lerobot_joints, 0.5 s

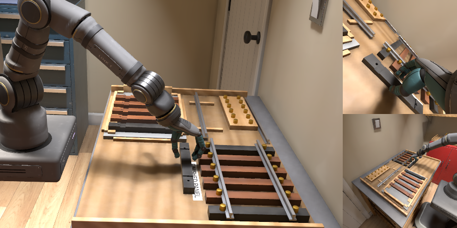R joints 41 19 20 110 24 20 -44, 515 -135 53, 0 0 -100, 100 1 0, 32, tips 13 17 105, 18 61 105, 4 62 106. Torso joints 463. Base. Camera 406 -1036 578, 6 91 -41, 100 -4 6
{"j1.pos": 40.7, "j2.pos": 18.8, "j3.pos": 19.9, "j4.pos": 109.5, "j5.pos": 23.8, "j6.pos": 20.1, "j7.pos": -44.1, "grip.pos": 40, "thumb_x.pos": 13.0, "thumb_y.pos": 17.0, "thumb_z.pos": 104.6, "index_x.pos": 17.9, "index_y.pos": 61.2, "index_z.pos": 105.4, "middle_x.pos": 3.7, "middle_y.pos": 61.6, "middle_z.pos": 105.6, "t1.pos": 462.8, "forward.pos": 0.0, "left.pos": 0.0, "turn_left.pos": 0.0}

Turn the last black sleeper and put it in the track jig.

{"j1.pos": 41.6, "j2.pos": 20.9, "j3.pos": 21.0, "j4.pos": 110.4, "j5.pos": 24.8, "j6.pos": 17.3, "j7.pos": -46.0, "grip.pos": 40, "thumb_x.pos": 12.8, "thumb_y.pos": 16.9, "thumb_z.pos": 104.5, "index_x.pos": 18.1, "index_y.pos": 61.4, "index_z.pos": 105.7, "middle_x.pos": 3.0, "middle_y.pos": 62.3, "middle_z.pos": 106.0, "t1.pos": 462.8, "forward.pos": -0.1, "left.pos": 0.1, "turn_left.pos": 0.0}
